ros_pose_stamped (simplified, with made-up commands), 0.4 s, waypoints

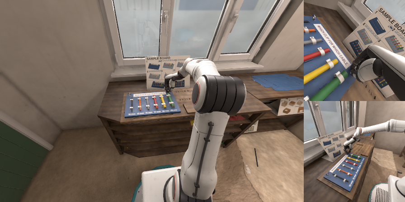R 703 -88 58, -2 0 -100, 91 41 -2, 0, tips 22 63 174, 30 84 178, 5 77 175, -14 57 94, -30 56 85. Base. Head -7 42. Camera 24 146 578, 74 -9 -67, -12 -99 0
pose: {position: {x: 0.7034, y: -0.0876, z: 0.0581}, orientation: {x: -0.545, y: -0.838, z: 0.005, w: 0.011}}
gripper: {position: 0.0000}
thumb: {thumb_x: 0.0218, thumb_y: 0.0635, thumb_z: 0.1744}
index: {index_x: 0.0299, index_y: 0.0842, index_z: 0.1781}
middle: {middle_x: 0.0047, middle_y: 0.0770, middle_z: 0.1747}
ring: {ring_x: -0.0138, ring_y: 0.0568, ring_z: 0.0941}
little: {little_x: -0.0303, little_y: 0.0555, little_z: 0.0847}
base: {forward: 0.0000, left: 0.0000, turn_left: 0.000}
head: {pan: -0.122, tilt: 0.733}

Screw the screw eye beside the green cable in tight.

pose: {position: {x: 0.7076, y: -0.0858, z: 0.0594}, orientation: {x: -0.693, y: -0.721, z: 0.003, w: 0.002}}
thumb: {thumb_x: 0.0232, thumb_y: 0.0692, thumb_z: 0.1718}
index: {index_x: 0.0304, index_y: 0.0846, index_z: 0.1779}
middle: {middle_x: 0.0057, middle_y: 0.0713, middle_z: 0.1717}
ring: {ring_x: -0.0139, ring_y: 0.0570, ring_z: 0.0944}
little: {little_x: -0.0296, little_y: 0.0555, little_z: 0.0847}
base: {forward: 0.0003, left: 0.0000, turn_left: 0.000}
head: {pan: -0.121, tilt: 0.718}
